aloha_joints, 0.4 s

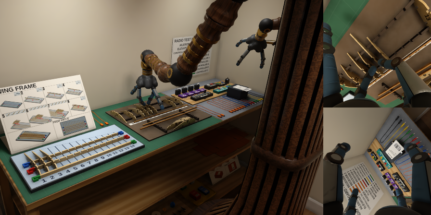R joints 106 81 -119 135 21 -70 -42, 485 -592 1092, 49 -41 -77, 12 90 -41, 195, tips 0 -110 179, 109 0 179, 0 109 179, -109 0 179. L joints 2 28 -25 67 11 -93 111, 719 94 832, 0 0 -100, 0 -100 0, 12, tips 0 16 179, 146 0 158, 0 -16 178, -145 0 158. Torso joints 535. Base. Camera -478 1077 1483, 67 -62 -40, -66 -75 5
[0.036, 0.490, -0.428, 1.171, 0.196, -1.618, 1.930, 0.06, 0.000, 0.016, 0.179, 0.146, 0.000, 0.158, 0.000, -0.016, 0.178, -0.145, 0.000, 0.158, 1.842, 1.419, -2.081, 2.364, 0.365, -1.230, -0.738, 1.00, 0.000, -0.110, 0.179, 0.109, 0.000, 0.179, 0.000, 0.109, 0.179, -0.109, 0.000, 0.179, 0.535, 0.000, 0.000, 0.000]

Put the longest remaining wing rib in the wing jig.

[0.037, 0.491, -0.428, 1.163, 0.196, -1.612, 1.923, 0.06, 0.000, 0.016, 0.178, 0.146, 0.000, 0.158, 0.000, -0.016, 0.178, -0.145, 0.000, 0.157, 1.842, 1.419, -2.081, 2.364, 0.365, -1.230, -0.738, 1.00, 0.000, -0.110, 0.179, 0.109, 0.000, 0.179, 0.000, 0.109, 0.179, -0.109, 0.000, 0.179, 0.535, 0.000, 0.000, 0.000]
